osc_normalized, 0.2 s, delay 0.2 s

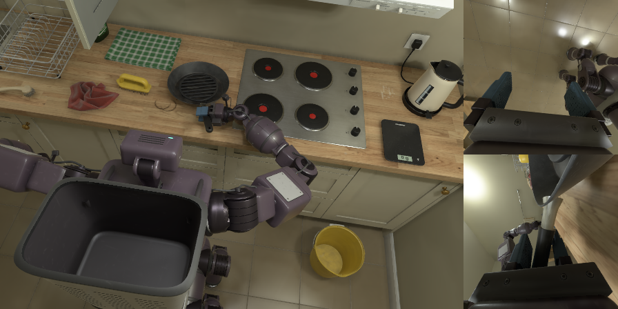R 597 -29 984, -3 98 -19, 12 -19 -98, 35. L 276 530 771, -1 0 -100, 0 -100 0, 94. Camera -258 -222 2134, 51 3 -86, 14 -99 6

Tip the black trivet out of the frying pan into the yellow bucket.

[-0.001, -0.002, 0.159, 0.020, -0.182, 0.025, 1.00, 0.000, 0.000, 0.000, 0.000, 0.000, 0.000, -1.00]
